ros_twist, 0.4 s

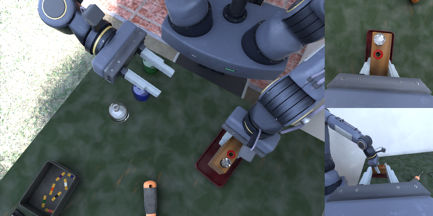R 463 -83 234, 13 96 -25, 99 -14 -2, 40. L 478 124 44, 25 -8 -96, -28 -96 0, 40. Camera 644 -2 636, -31 -13 -94, -40 92 0

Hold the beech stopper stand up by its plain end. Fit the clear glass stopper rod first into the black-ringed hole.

right_twist: {linear: {x: 0.000, y: 0.000, z: 0.000}, angular: {x: 0.00, y: 0.00, z: 0.00}}
right_gripper: {position: 0.040}
left_twist: {linear: {x: 0.000, y: 0.000, z: -0.023}, angular: {x: 0.00, y: 0.00, z: 0.00}}
left_gripper: {position: 0.000}
